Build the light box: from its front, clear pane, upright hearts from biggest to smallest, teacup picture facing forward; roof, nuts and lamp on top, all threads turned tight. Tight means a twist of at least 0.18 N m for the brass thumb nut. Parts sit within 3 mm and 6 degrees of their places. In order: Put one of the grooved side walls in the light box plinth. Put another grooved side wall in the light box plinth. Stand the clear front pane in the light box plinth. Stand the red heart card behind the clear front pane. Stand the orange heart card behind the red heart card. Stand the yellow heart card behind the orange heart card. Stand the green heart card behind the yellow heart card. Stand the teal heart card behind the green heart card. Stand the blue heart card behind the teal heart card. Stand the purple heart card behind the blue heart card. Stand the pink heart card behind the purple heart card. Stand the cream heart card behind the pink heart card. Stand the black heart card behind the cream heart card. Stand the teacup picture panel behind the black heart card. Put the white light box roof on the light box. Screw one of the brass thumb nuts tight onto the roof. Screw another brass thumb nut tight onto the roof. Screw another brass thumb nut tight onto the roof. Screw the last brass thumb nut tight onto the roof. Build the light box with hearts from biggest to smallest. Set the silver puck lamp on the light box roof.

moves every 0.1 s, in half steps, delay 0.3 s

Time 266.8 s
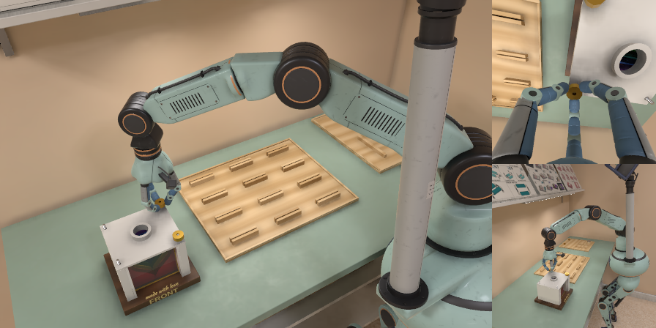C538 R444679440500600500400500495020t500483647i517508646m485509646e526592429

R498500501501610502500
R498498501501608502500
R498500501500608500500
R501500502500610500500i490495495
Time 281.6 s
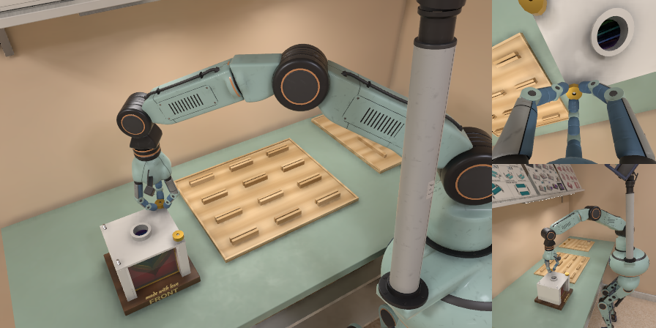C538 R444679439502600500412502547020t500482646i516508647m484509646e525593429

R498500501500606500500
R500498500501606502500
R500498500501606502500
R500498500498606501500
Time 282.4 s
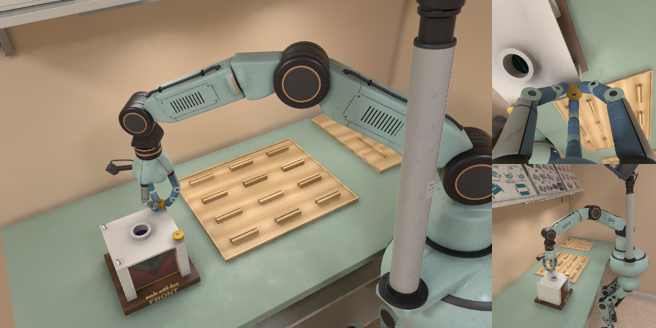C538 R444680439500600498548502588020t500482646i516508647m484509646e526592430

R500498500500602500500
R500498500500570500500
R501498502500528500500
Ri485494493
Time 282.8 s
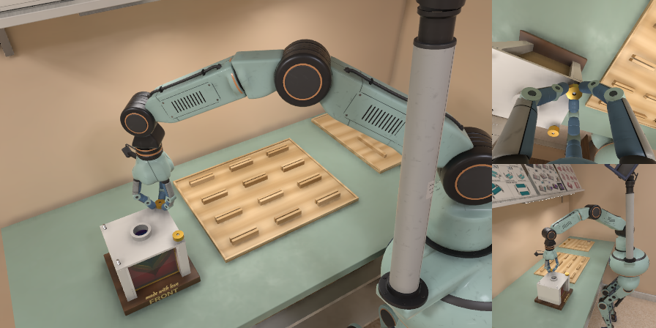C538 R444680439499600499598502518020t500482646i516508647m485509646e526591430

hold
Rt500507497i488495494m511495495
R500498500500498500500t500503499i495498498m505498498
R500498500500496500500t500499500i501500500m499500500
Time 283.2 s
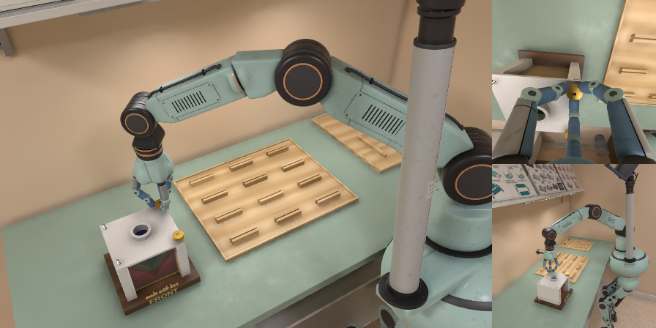C538 R444680439499600499600502506020t500482646i516508647m484509646e526591430

R500498500500490500500t500497500i502501500m498501500
R500498500500478500500t500495500i504502500m496502500
R500500500500444500500t500494500i505503500m496503500
R500502500500406500500t500496500i504503499
R500502500500384500500
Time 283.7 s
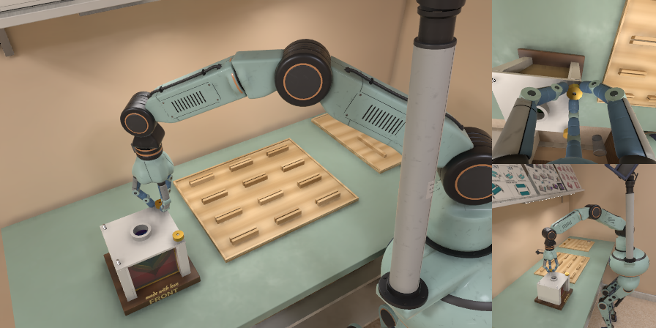C538 R444679439499600499599502512024t500480646i518509647m482510647e526591430

R500500500500382500500i500501500
R500500500500382500500
R500500500500382500500
R500500500500380500500
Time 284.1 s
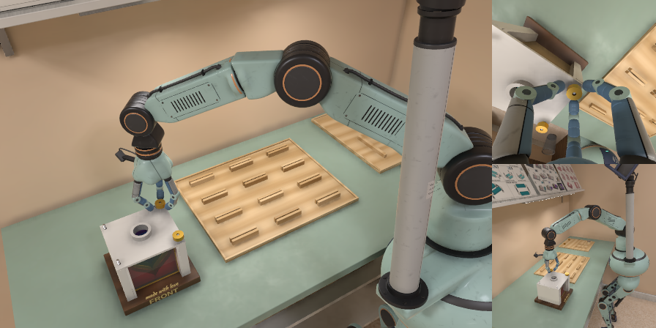C538 R444679439500600498568502574033t500476646i522512646m479512647e526592430

R500500500500380500500
R500500500500382500500
R500500500502378499500
R500500500502378499500
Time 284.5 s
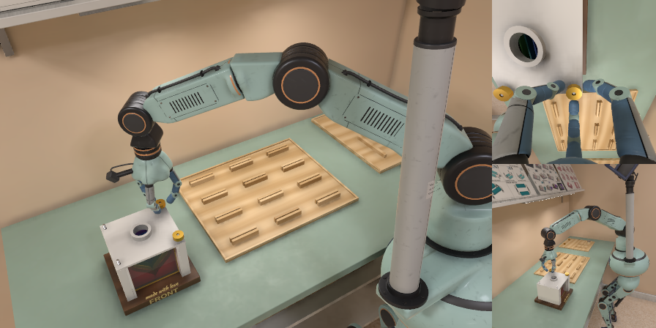C538 R444679439501600498486502599033t500476646i521512647m478512647e525593430

R500500500500382500500
R500500500500382500500
R500500500500380500500
R499500498500380500500
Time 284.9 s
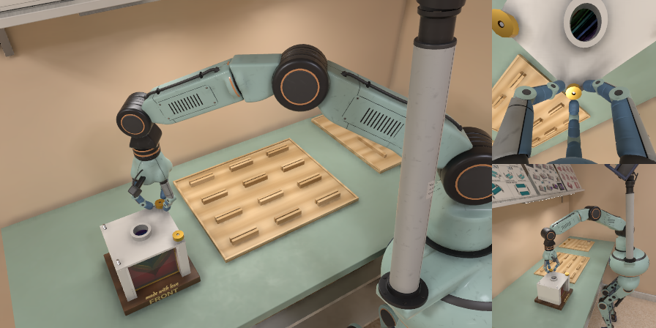C538 R444679439502600500414501550033t500476646i521512647m478512647e525593429

R500500500502380499500
R500500500502378499500
R500500500502378499500
R500500500500382500500
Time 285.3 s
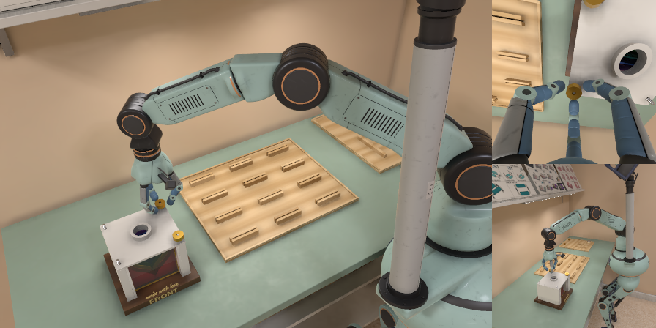C538 R444679439501600501407501464033t500476646i521512647m478512647e526592429

R500500500499380498500
R500500500502380499500
R500502500502380499500
R502500499500382500500
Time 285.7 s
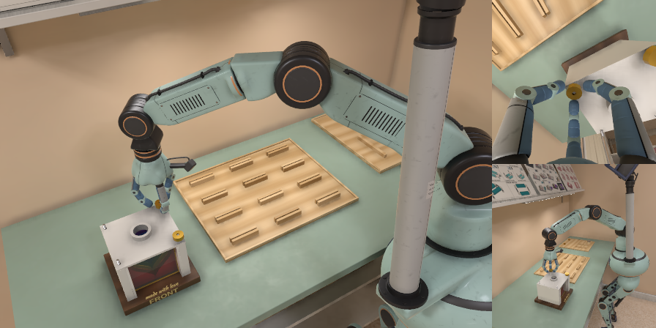C538 R444680439499600502460501409033t500476646i521512647m478512647e526591429

R501500502500382500500
R501500502500378500500
R500500500500384500500
R499500498500420500500
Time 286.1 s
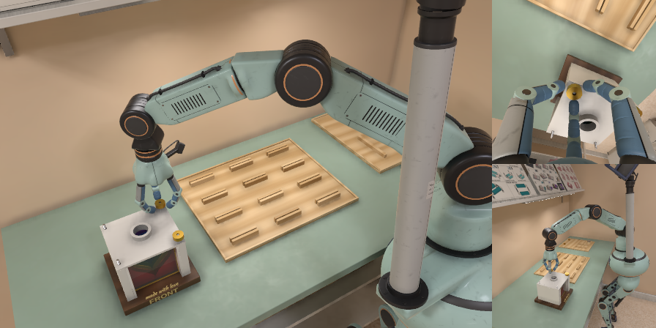C538 R444680439498600501556502417033t500476646i521512647m478512647e527590429

R500500500500468500500
hold
hold
Rt500503500i496498499m504498499
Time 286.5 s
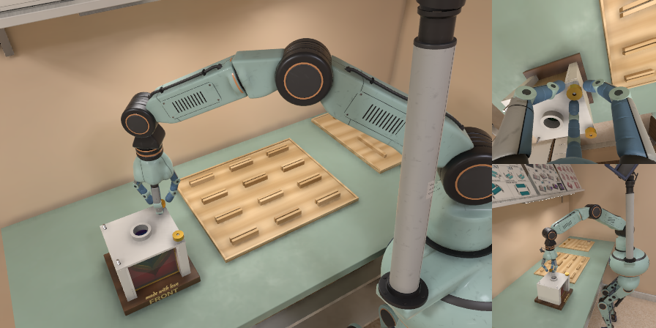C538 R444680439498600499596502472033t500476646i521512647m478512647e527591430

Rt500505500i495497499m505497499
R500500500500502500500i495497500m505497500
R500500500500512500500t500505500i496497500m504498500
R500500500500524500500t500504500i501500500m504498500
R499500498500552500500t500504500i501500500m501500500
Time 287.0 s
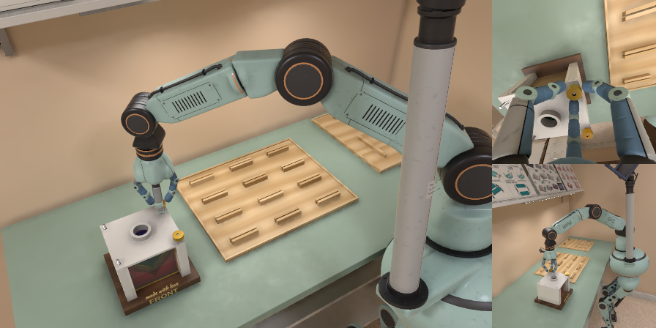C538 R444680439498600499596502472026t500479646i518511646m482511646e527591430

R499500498500584500500t500502499i495498498m504497498
R500500500500600500500t500505497i489495496m507494496
R501500502500606500500t500508495i485493493m511491493
R500500500500606500500t500509495i486493493m512491493
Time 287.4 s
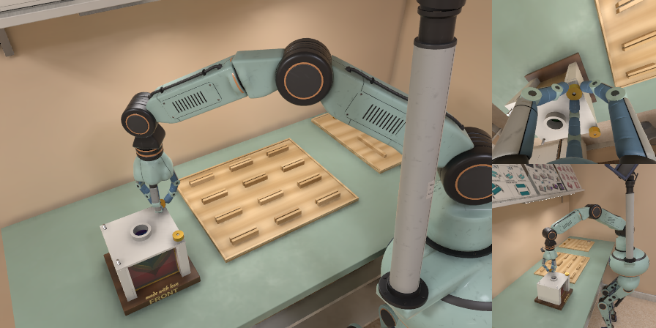C538 R444680439498600500584502446023t500482647i518510647m484511647e527590429

R500500500500606500500t500509496
R500500500500606500500m511492494
R500498500500606500500i488493494
R500498500500606500500
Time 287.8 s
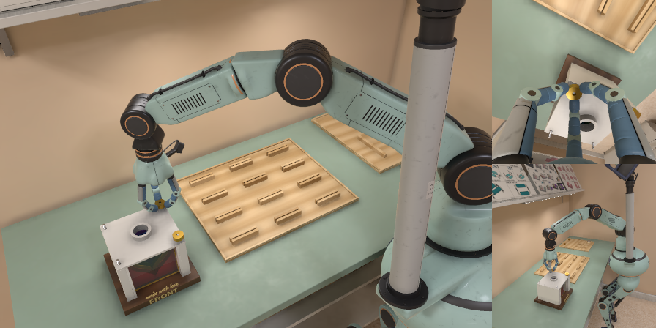C538 R444680439499600501530502405020t500482646i516509646m485510646e526591429

R500500500500606500500
R500498500500608500500
R500498500501606502500
R501500502501608502500
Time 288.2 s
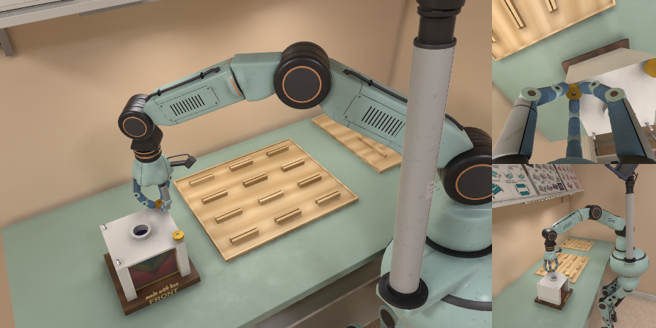C538 R444680439501600502445502417020t500482646i515509646m485509646e525592429

R500498500498606501500
R500498500498606501500
R500500500500604500500
R500498500500604500500
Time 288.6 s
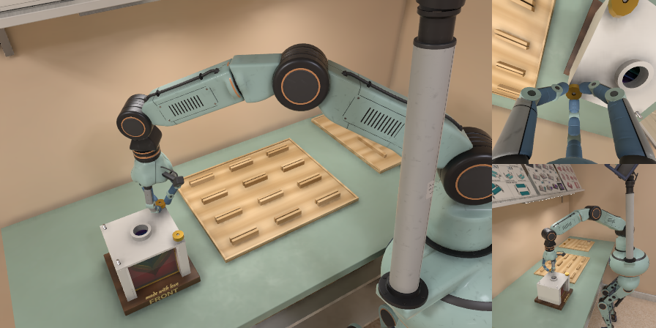C538 R444680439502600502402502482020t500482646i515509646m485509646e525593429

R500498500500604500500
R500498500500606500500
R500498500501606502500
R500498500501608502500
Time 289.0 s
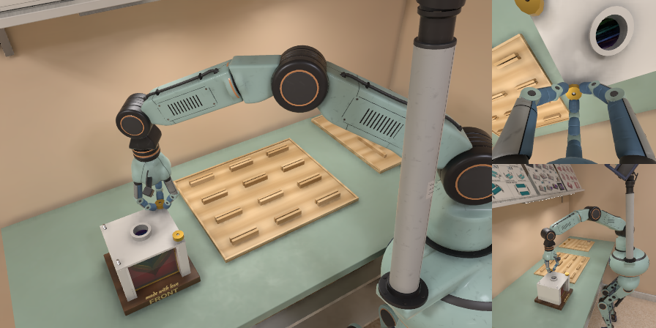C538 R444680439502600500412502548020t500482646i515509646m485509646e525594429

R500498500498606501500
R500498500498604501500
R500498500500604500500
R500498500500606500500
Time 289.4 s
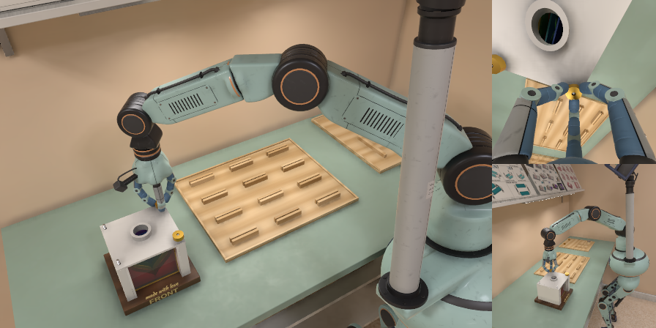C538 R444680439501600499474501597020t500482646i515509646m485509646e525593430

R500498500500608500500
R500498500500606500500i489492494
R500498500500606500500
R500498500500604500500
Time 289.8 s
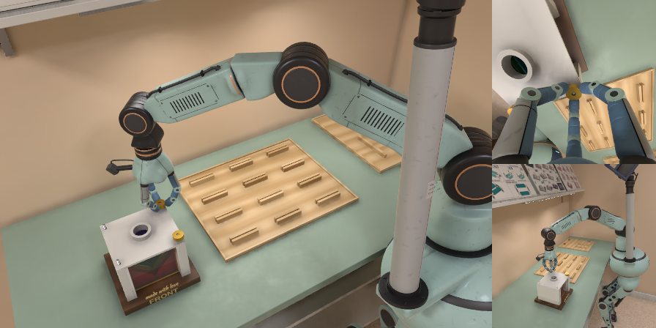C538 R444680439500600498558502581020t500482646i515509646m485509646e526592430

R498498501500588500500
R498498501500544500500
hold
Rm510491494
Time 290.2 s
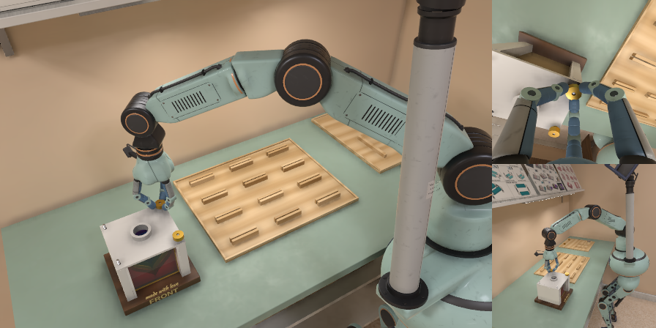C538 R444680439499600498597502525020t500482646i515509646m485509646e526591430

hold
Rt500505498i494496497m506495497
Rt500501500i499500500m501500500
R500498500501492502500t500498500i502501500m499501500
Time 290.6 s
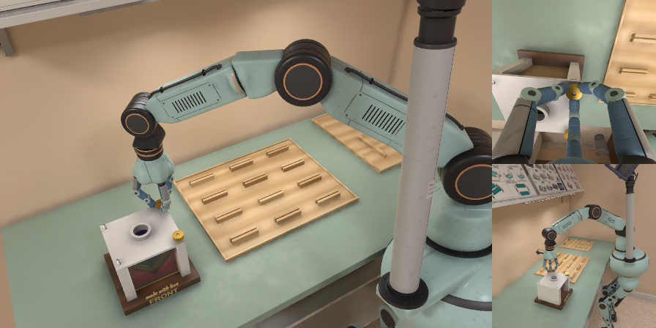C538 R444680439499600498600502505020t500482646i516509646m485509646e526591430

R500498500501482502500t500496500i503502500m497502500
R500500500500458500500t500496499i504501499m497502499
R500500500501420497500t500497500
R500502500502392499500t500498500i502501500m498501500
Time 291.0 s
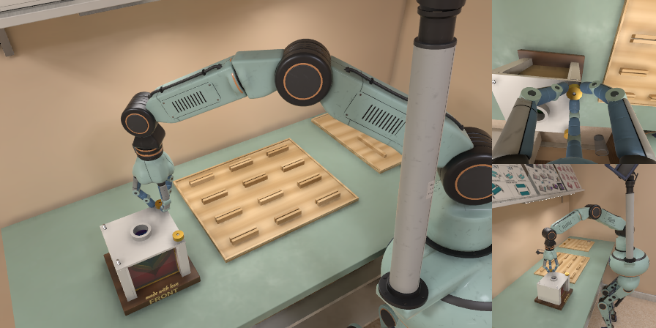C538 R444680439498600499600502508023t500481646i516510647m483510647e527590430

R500502500500382500500
R500500500500380500500t500498501i501501501m499500501
R500500500500380500500
R500500500500382500500m499500500
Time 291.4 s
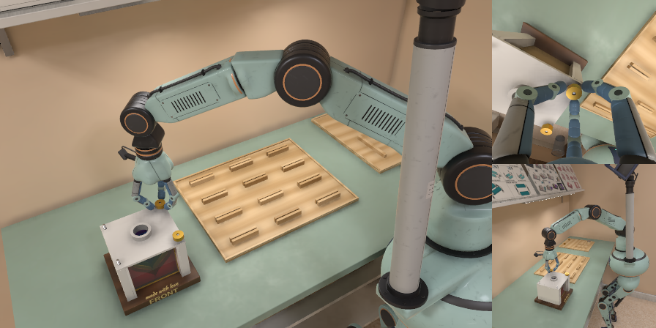C538 R444680439499600498575502567030t500477646i520511646m480512646e526592430

R500500500500380500500
R500500500502382499500
R500500500502382499500
R500500500499382498500
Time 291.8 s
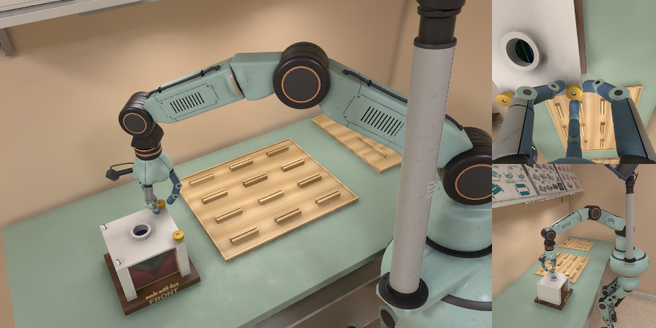C538 R444680439501600498494502600032t500476647i521512647m479512647e526593430

R500500500499378498500
R500500500500378500500
R499500498500380500500
R499500498500380500500
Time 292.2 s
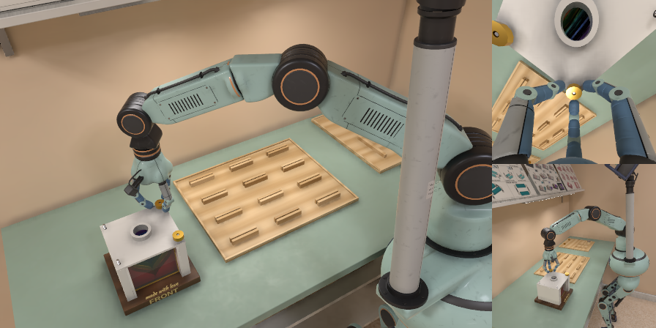C538 R444680439502600499426502568033t500476647i521512647m479512646e525593429

R500500500500380500500
R500500500502380499500
R500500500502380499500
R500500500500382500500
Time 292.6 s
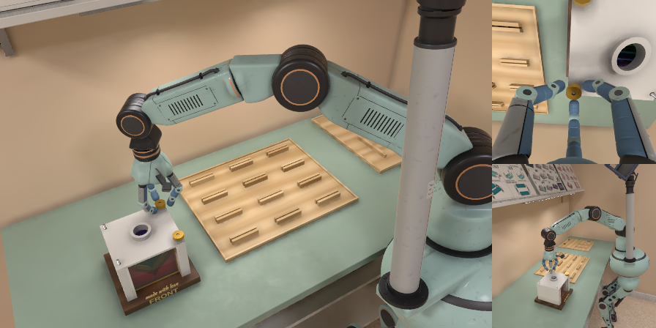C538 R444680439502600501401502484033t500476647i521512647m479512646e525593429

R501500502500380500500
R501500502500378500500
R500500500500382500500
R500500500500382500500
